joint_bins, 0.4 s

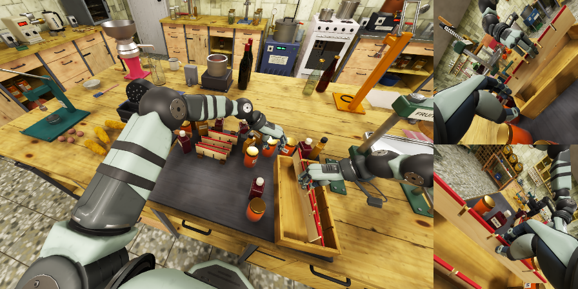R joints 124 52 44 102 25 -44 -114, 462 -179 144, 0 16 -99, -2 99 16, 0, tips 13 32 105, 20 44 106, 5 46 105, -8 36 48. L joints 116 2 23 65 -37 -34 -52, 575 -59 172, 2 -26 -97, -9 96 -26, 29, tips 13 -19 104, 20 -60 105, 5 -60 105, -8 -34 56. Torso joints 720. Base. Head 18 48. Camera 130 23 631, 63 21 -74, 31 -95 0

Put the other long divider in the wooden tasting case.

128 128 128 128 128 128 128 0 129 132 126 128 127 127 128 126 127 128 128 127 124 109 138 109 140 130 142 90 128 128 128 128 128 128 128 128 128 128 128 128 128 128 128 128 128 128
